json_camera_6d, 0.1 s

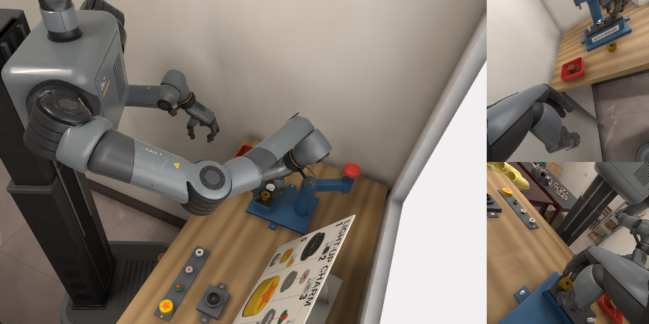R 67 94 1114, -6 70 71, -99 -14 5, 31, tips 17 23 123, 26 71 124, 6 71 124, -13 41 66. L -147 -89 1324, -17 70 69, -98 -7 -17, 40, tips 17 -18 123, 26 -75 124, 6 -75 125, -13 -40 67. Base. Camera 932, 6 -70 -71
{"right": {"position": [0.067, 0.094, 1.114], "rotation": [-0.134, 0.704, -0.697, -0.989, -0.137, 0.053], "gripper": 0.031, "thumb": [0.017, 0.023, 0.123], "index": [0.026, 0.071, 0.124], "middle": [0.006, 0.071, 0.124], "ring": [-0.013, 0.041, 0.066]}, "left": {"position": [-0.147, -0.089, 1.324], "rotation": [0.070, 0.710, -0.701, -0.983, -0.069, -0.168], "gripper": 0.040, "thumb": [0.017, -0.018, 0.123], "index": [0.026, -0.075, 0.124], "middle": [0.006, -0.075, 0.125], "ring": [-0.013, -0.040, 0.067]}, "base": [0.000, 0.000, 0.000]}

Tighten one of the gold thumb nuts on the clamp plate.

{"right": {"position": [0.066, 0.094, 1.115], "rotation": [-0.134, 0.705, -0.697, -0.989, -0.136, 0.052], "gripper": 0.031, "thumb": [0.017, 0.023, 0.123], "index": [0.025, 0.071, 0.124], "middle": [0.006, 0.071, 0.125], "ring": [-0.013, 0.041, 0.066]}, "left": {"position": [-0.147, -0.089, 1.325], "rotation": [0.070, 0.710, -0.701, -0.983, -0.069, -0.168], "gripper": 0.041, "thumb": [0.017, -0.018, 0.123], "index": [0.026, -0.075, 0.124], "middle": [0.006, -0.075, 0.125], "ring": [-0.013, -0.040, 0.066]}, "base": [0.000, 0.000, 0.000]}
